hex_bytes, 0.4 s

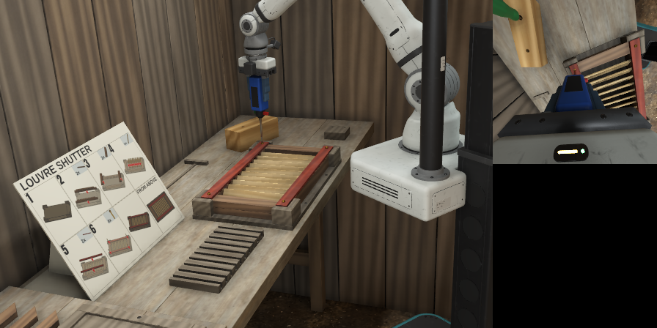R -1 554 1992, 0 100 0, 77 0 -63, 42. Base. Camera 769, -3 36 93, 100 7 0

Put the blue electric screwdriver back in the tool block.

81F7D06ED7FC801757BA2800800800
